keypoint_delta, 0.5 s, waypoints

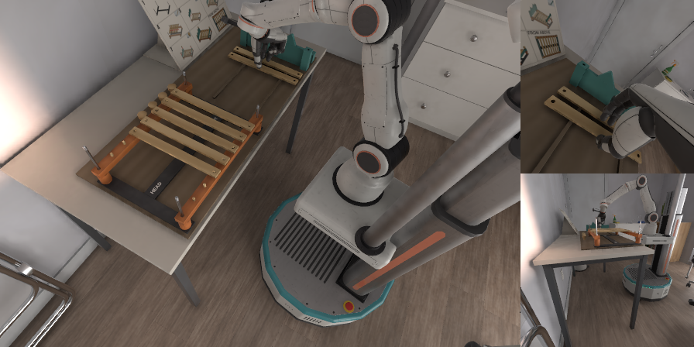R 70 771 1027, 2 100 5, 47 -5 88, 32, tips 21 40 177, 34 93 178, 9 94 178, -14 57 94, -30 55 84. Base. Camera 1617, 7 84 54, 100 -8 0

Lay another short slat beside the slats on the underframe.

R498520498501501501501501501t500500500i500501500m500501500r500500499l500500500 B500500500
